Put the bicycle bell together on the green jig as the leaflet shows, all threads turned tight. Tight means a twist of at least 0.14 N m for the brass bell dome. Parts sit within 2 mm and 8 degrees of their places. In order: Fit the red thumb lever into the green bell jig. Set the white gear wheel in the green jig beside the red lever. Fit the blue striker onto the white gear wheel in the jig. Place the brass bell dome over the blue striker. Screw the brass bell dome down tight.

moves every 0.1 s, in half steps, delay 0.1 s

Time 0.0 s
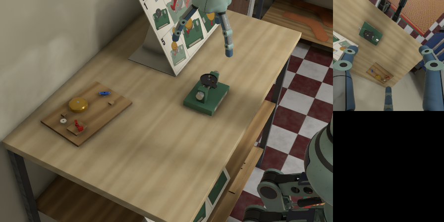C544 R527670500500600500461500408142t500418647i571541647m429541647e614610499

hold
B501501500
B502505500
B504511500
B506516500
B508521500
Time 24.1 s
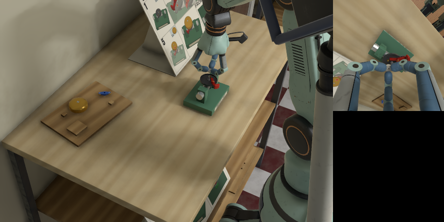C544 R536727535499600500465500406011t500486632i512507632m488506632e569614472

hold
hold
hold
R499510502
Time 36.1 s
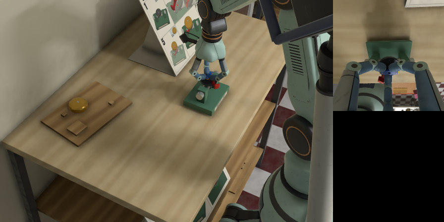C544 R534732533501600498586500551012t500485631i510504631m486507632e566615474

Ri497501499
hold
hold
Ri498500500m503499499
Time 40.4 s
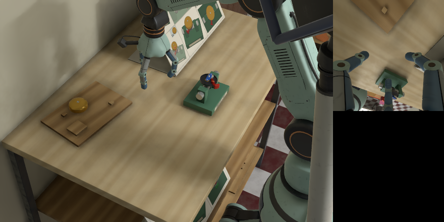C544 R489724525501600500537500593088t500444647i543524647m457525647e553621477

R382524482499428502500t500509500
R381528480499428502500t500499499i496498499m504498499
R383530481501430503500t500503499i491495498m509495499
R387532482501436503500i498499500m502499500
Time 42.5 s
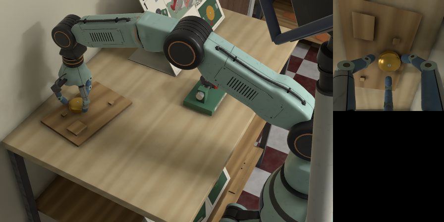C544 R435745516500600500445500583067t500458646i535520646m465520647e514664484

R500510500
Rt500499500
R500500500
hold
hold
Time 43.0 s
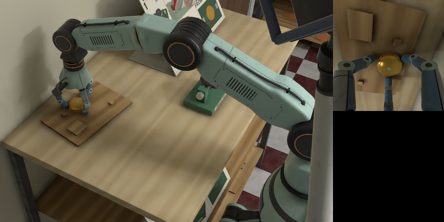C544 R435748516500600500445500583068t500458646i536521646m464521646e514664484

Rt500505500i496498500m504497500
hold
Rt500505500i496498500
Rt500505500i496497500m504498500
Rt500505500i496497500m504498500
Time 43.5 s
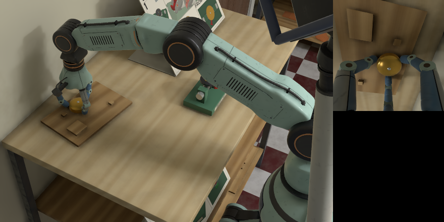C544 R435748516500600500445500583059t500463647i533519646m468518647e514664484

Rt500505500m504498500
Rt500499500i501500500m501500500
Rt500506498i492495498m508496498
Rt500513496i484490495m515491495
Rt500518494i478487491m521488491
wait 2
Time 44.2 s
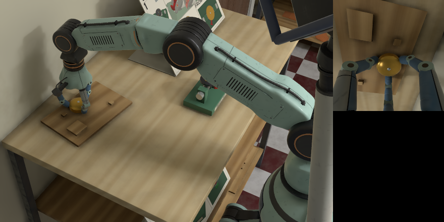C544 R435748516500600500445500583052t500466646i530518646m472516646e514664484

R500484500m519489492
R502466501500498500500
R514446502500494500500
R535432505500488500500
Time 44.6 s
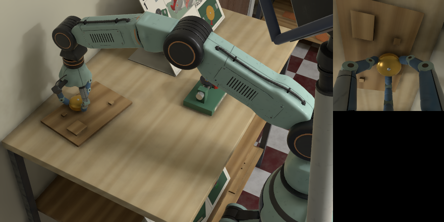C544 R435744516500600500444500583052t500466646i530518646m472516646e514663484

R564430510500474500500
R588438515501460498500
R604450518499452497500
R611460519499446497500
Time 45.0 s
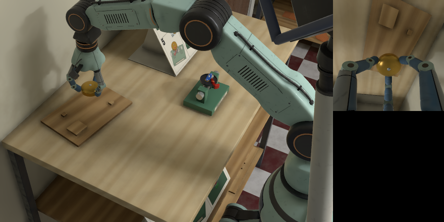C544 R448730518499600501430499571052t500466646i530518646m472516646e525645483

R613470518501444498500
R613476518501444498500
R615482519499442497500
R616488521499440497500i480487492
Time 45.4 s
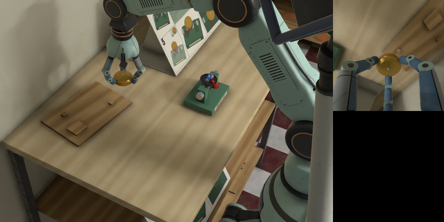C544 R473723522499600501407499536052t500466646i530518646m472516646e543628479

R618492522499440497500
R619494520501442498500
R617498519501444498500
R617502519502446496500
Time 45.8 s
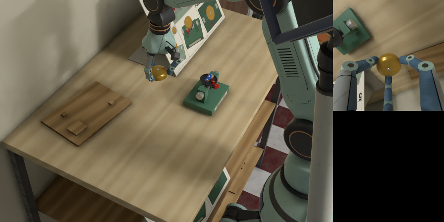C544 R499721527499600500400499492052t500466646i530518646m472516646e557618475

R611504519500452496500
R602504517499460497500
R585504516501472498500
R569504513501484498500
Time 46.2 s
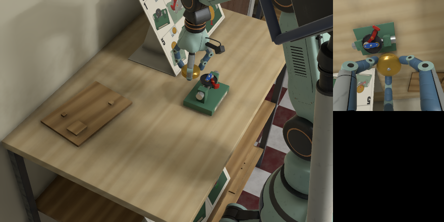C544 R523721530499600500410499457052t500466646i530518646m472516646e567614470

R547504509501492498500
R530504507
R514502502
Ri481486492
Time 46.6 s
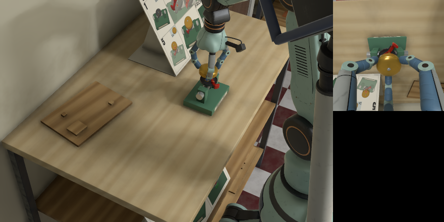C544 R534722532499600500413499450052t500466646i530518646m472516646e570612468

hold
hold
hold
R499510502
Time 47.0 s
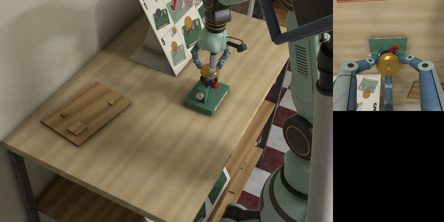C544 R535722532499600500413500450052t500466646i531517646m472516646e570612468

R501522503
R501522503
R500516500
R500514500
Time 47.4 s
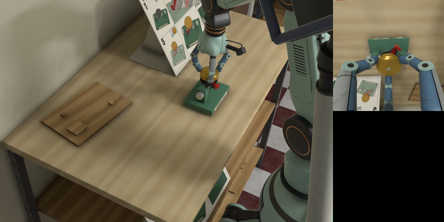C544 R535726533500600500413500450052t500466646i531517646m472516646e569613470

R500512500
hold
R500502500
hold
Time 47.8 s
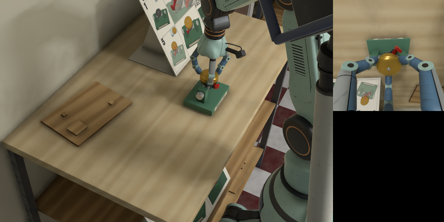C544 R535728533500600500413500450052t500466646i531517646m472516646e569614471

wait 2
R500500500500524500500
R500500500500548500500
R502500501500564500500
R502500501500578500500
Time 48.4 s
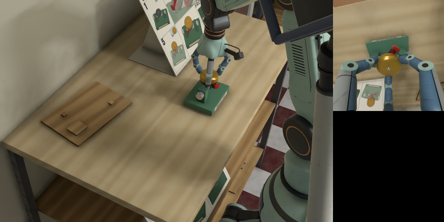C544 R535728533500600500406500466052t500466646i531517646m472516646e568614472

R502500501500580500500i480487492m518488492
R503500499502580501500
R503500499502572501500
R502500501500556500500
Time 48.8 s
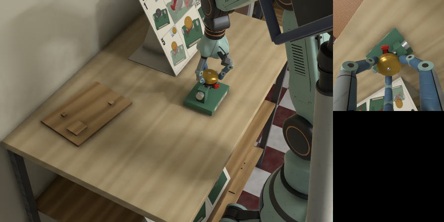C544 R535728533500600500403500525052t500466646i531517646m472516646e569614471

R502500501500532500500
R502500501500510500500
hold
hold
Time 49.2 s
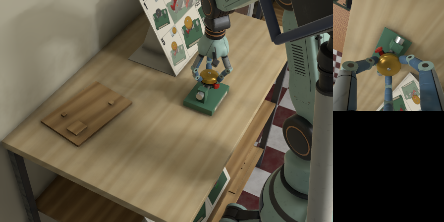C544 R535728533500600500414500550052t500466646i531517646m472516646e569614471

Rt500509498i489493497m509494497
Rt500501500i499500500m500500501
Rt500498500i502501500m498501500
Rt500496500i503502500m496502500
Rt500496500i503501500
hold
